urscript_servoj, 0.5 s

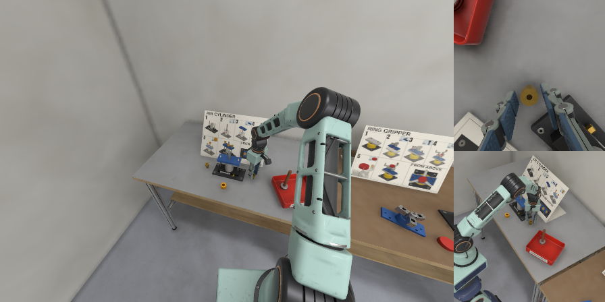R joints 16 50 24 92 -27 44 -27, 569 5 43, -1 0 -100, -73 69 0, 38. Torso joints 423. Base. Camera 4 138 716, 75 3 -67, 4 -100 0
servoj([0.2839, 0.8728, 0.4218, 1.6065, -0.4701, 0.7742, -0.4669])
rq_move(185)
set_torso([0.423])
set_base([0.000, 0.000, 0.0000])

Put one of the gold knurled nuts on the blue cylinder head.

servoj([0.2811, 0.8762, 0.4201, 1.6061, -0.4714, 0.7701, -0.4647])
rq_move(217)
